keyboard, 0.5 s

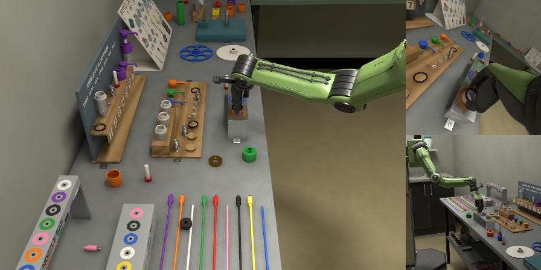R 92 750 1097, -2 100 1, 7 0 100, 30, tips 15 24 124, 24 69 126, 6 69 125, -10 42 56. Base. Camera 857, -2 62 78, 100 3 0

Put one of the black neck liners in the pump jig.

> r1 w1 z4 thumb -1 -14 3 index 1 9 2 middle 0 9 2 ring 0 -1 0
